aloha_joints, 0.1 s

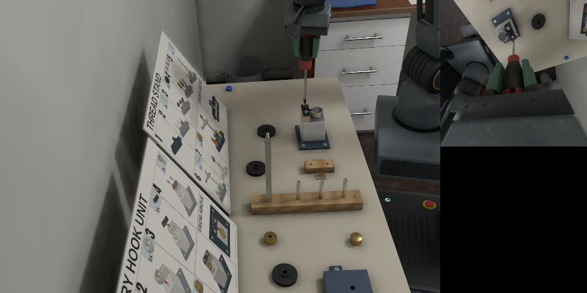R joints -35 3 87 0 90 126, 380 222 255, 0 0 -100, 100 -3 0, 32. Torso joints 380. Base. Camera 289 1244 807, 24 -74 -63, -97 -24 -8
[-0.608, 0.055, 1.513, -0.002, 1.574, 2.205, 0.34, 0.380, 0.000, 0.000, 0.000]

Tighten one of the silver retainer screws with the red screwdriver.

[-0.606, 0.050, 1.533, 0.012, 1.547, 2.674, 0.23, 0.380, 0.000, 0.000, 0.000]
